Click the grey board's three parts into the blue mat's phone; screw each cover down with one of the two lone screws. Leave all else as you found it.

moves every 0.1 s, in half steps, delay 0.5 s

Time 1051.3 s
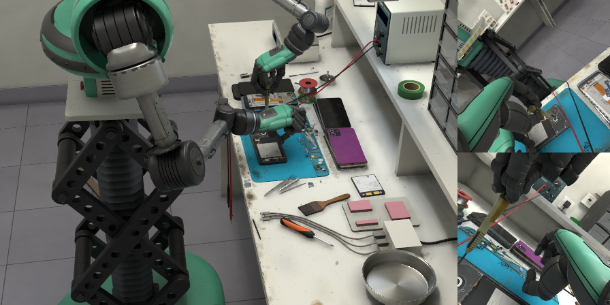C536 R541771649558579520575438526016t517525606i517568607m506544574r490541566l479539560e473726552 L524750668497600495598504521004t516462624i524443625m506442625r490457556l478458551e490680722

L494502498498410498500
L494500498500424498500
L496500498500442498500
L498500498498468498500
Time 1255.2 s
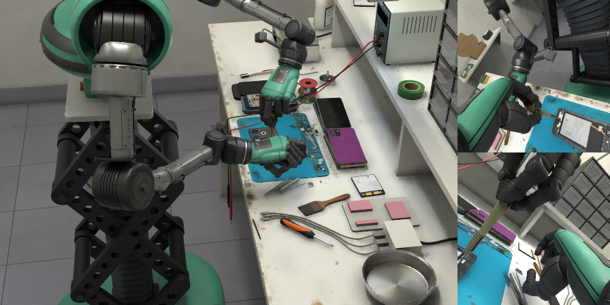C536 R538771612561579509578439511016t517525606i517568607m506544574r490541566l479539560e448723534 L525751634500600496562503578004t515462624i524443625m506442624r489457556l478458551e488697713

L500502500502528500500
L500502500
hold
hold
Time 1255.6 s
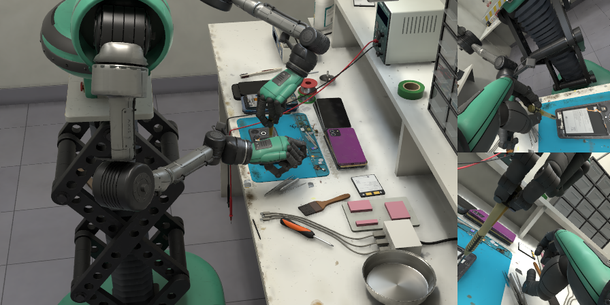C536 R538771612561579509578439511016t517525606i517568607m506544574r490541566l479539560e448723534 L525751634498600496591503542004t515462624i524443625m506442624r489457556l478458551e495695703

hold
L500498500
L500496500500496500500
L498496500500476500500
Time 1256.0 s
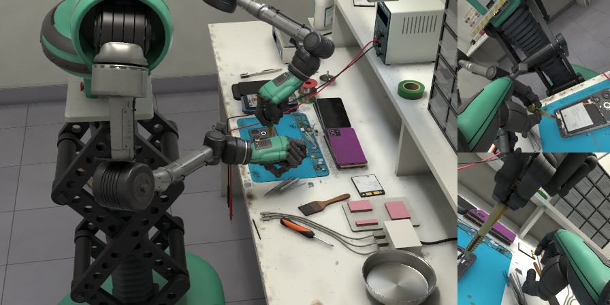C536 R538771612561579509578439511016t517525606i517568607m506544574r490541566l479539560e448723534 L525751634498600497595503530004t515462624i524443625m506442624r489457556l478458551e497694700

L496498502500452498500
L496498504500424498500
L496498506498404498500
L496498506498394496500e432510587
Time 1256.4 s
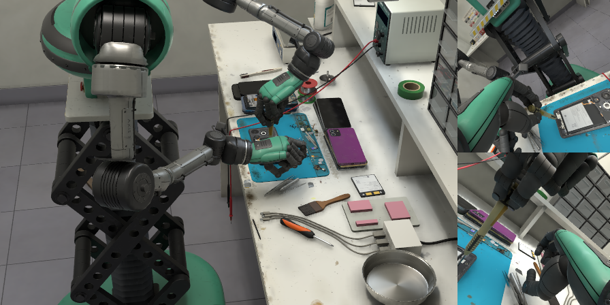C536 R538771612561579509578439511016t517525606i517568607m506544574r490541566l479539560e448723534 L525751634498600497595503531005t515462624i524443625m506442624r489457556l478458551e497694700

L494498504498392496500
L494498500498392496500
L494498498498394496500
L496498496498396496500e439520529
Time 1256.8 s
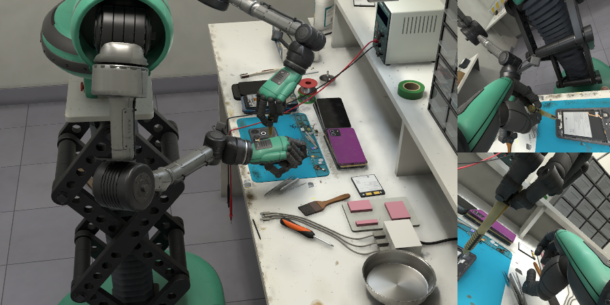C536 R538771612561579509578439511016t517525606i517568607m506544574r490541566l479539560e448723534 L525751634501600497567502574005t515462624i524443625m506442624r489457556l478458551e488698712

L496500496498396498500e438544503
L496500496498394498500
L498498496500394496500
L502498496500392496500
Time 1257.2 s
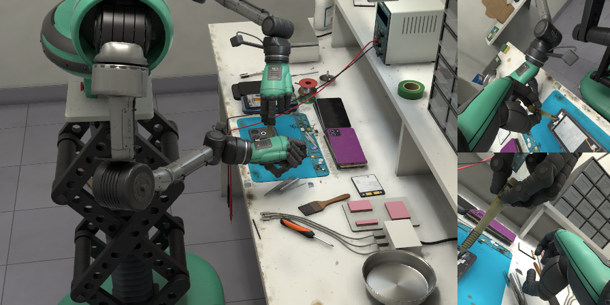C536 R538771612561579509578439511016t517525606i517568607m506544574r490541566l479539560e448723534 L524751635505600500494501600005t515462624i524443625m506442624r489457556l478458551e474698727

L504500496500390496500
L502500496500390496500
L502500496502392496500
L502500496502410498500
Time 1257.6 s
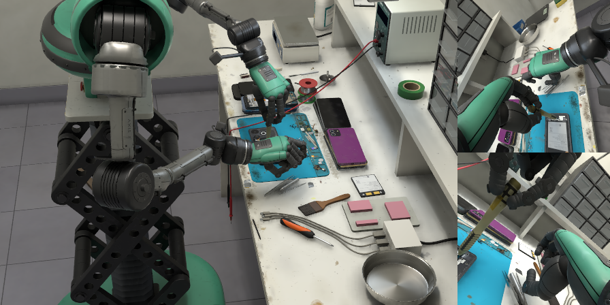C536 R538771612561579509578439511016t517525606i517568607m506544574r490541566l479539560e448723534 L523751634504600503426501567005t515462624i524443625m506442624r489457556l478458551e463709724

L502500496502430500500e510524420
L500500498502460500500
L500500500502486500500
hold
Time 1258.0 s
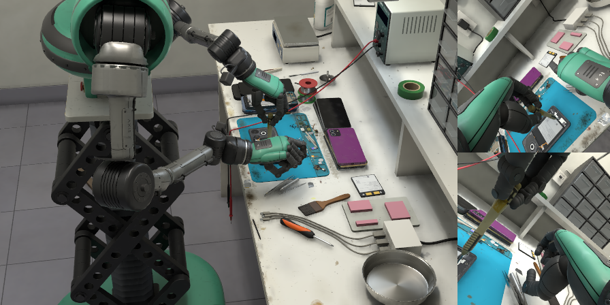C536 R538771612561579509578439511016t517525606i517568607m506544574r490541566l479539560e448723534 L524751634503600505400503494005t515462624i524443625m506442624r489457556l478458551e459723704

hold
L500498498t502489497i498507498
hold
L502498500
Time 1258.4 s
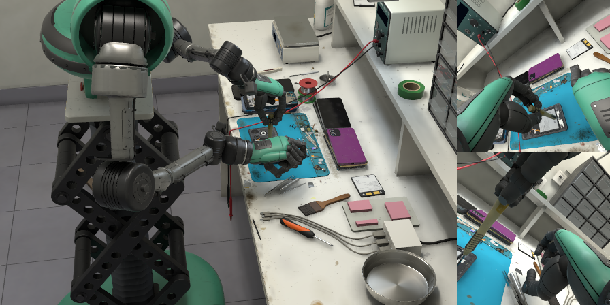C536 R538771612561579509578439511016t517525606i517568607m506544574r490541566l479539560e448723534 L524751633501600506408503462005t515462624i524443625m506442624r489457556l478458551e460726694

L504498504
hold
Lt501491497i499506498m500504499
Lt501492497i499505498m500503499
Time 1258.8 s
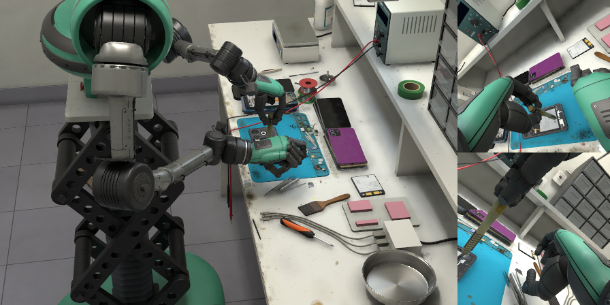C536 R538771612561579509578439511016t517525606i517568607m506544574r490541566l479539560e448723534 L524751633501600506408503462005t515462624i524443625m506442624r489457556l478458551e460726693

hold
Lt501493498
L500500498t501492498
L500500494t501490497m500504498
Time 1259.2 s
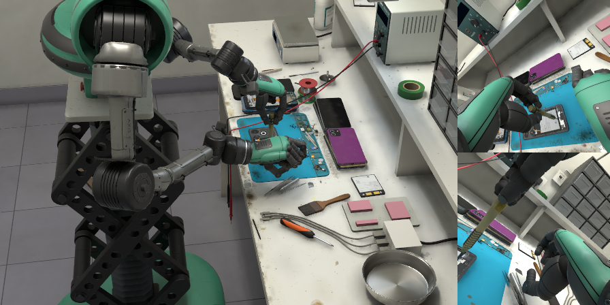C536 R538771612561579509578439511016t517525606i517568607m506544574r490541566l479539560e448723534 L525751634501600506407503462005t515462624i524443625m506442625r489457556l478458551e460726694

L500498494
L500498496t501491497
Lm500503499
hold
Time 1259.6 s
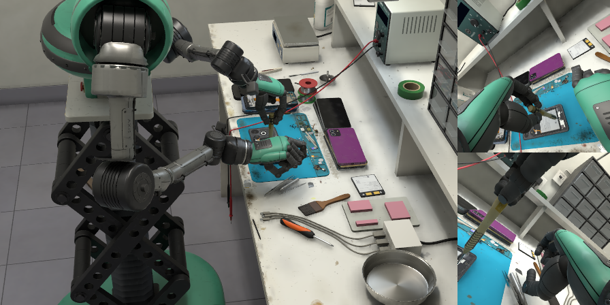C536 R538771612561579509578439511016t517525606i517568607m506544574r490541566l479539560e448723534 L525751634501600506407503462005t515463624i524443625m506442625r489457556l478458551e460726694

hold
hold
L498500502
hold
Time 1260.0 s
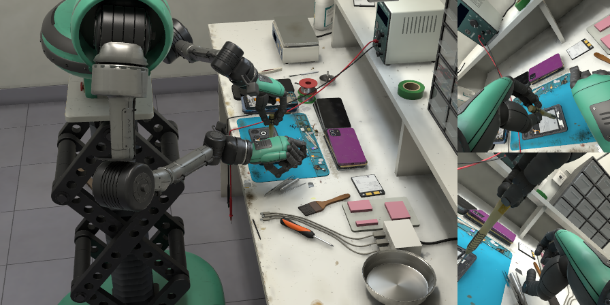C536 R538771612561579509578439511016t517525606i517568607m506544574r490541566l479539560e448723534 L525751633501600506407503462005t515462624i524443625m506442625r489457556l478458551e461726693

L498502502
L500502500
L500502500
hold
hold
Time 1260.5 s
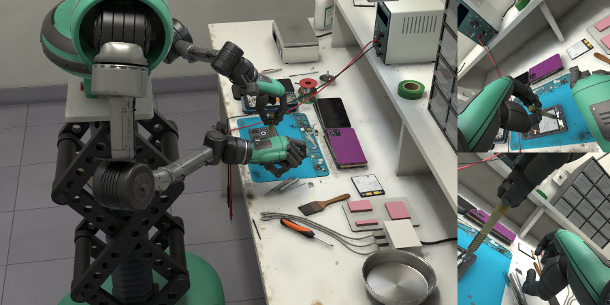C536 R538771612561579509578439511016t517525606i517568607m506544574r490541566l479539560e448723534 L524751633501600506407503462005t515462624i524443625m506442625r489457556l478458551e460726693

L500500500
hold
hold
L500498500
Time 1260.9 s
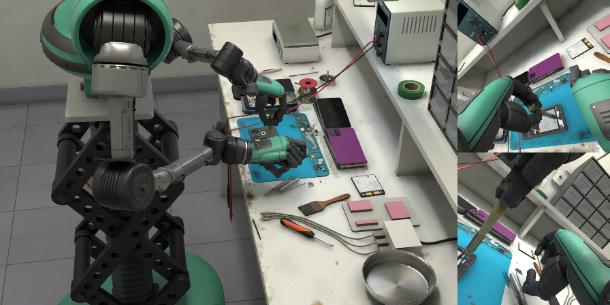C536 R538771612561579509578439511016t517525606i517568607m506544574r490541566l479539560e448723534 L524751633501600506407503462005t515462624i524443625m506442625r489457556l478458551e460726693

L500496500
hold
hold
L500498500
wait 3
L500500502
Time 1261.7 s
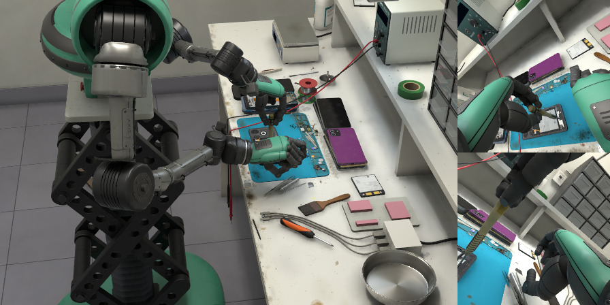C536 R538771612561579509578439511016t517525606i517568607m506544574r490541566l479539560e448723534 L524751633501600506407503462005t515462624i524443625m506442625r489457556l478458551e460726693

hold
L500500502
L500502502
hold
hold
L500500500
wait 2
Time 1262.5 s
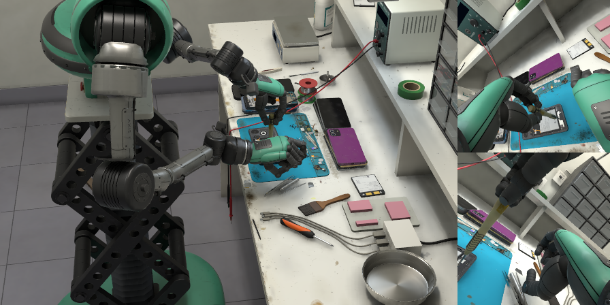C536 R538771612561579509578439511016t517525606i517568607m506544574r490541566l479539560e448723534 L524751633501600506407503462005t515462624i524443625m506442625r489457556l478458551e460726693

L500498500
L500496500
hold
hold
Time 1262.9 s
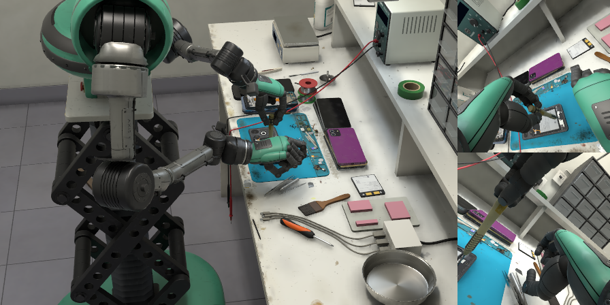C536 R538771612561579509578439511016t517525606i517568607m506544574r490541566l479539560e448723534 L524751634501600506407503462005t515462624i524443625m506442625r489457556l478458551e460726693

hold
hold
hold
hold
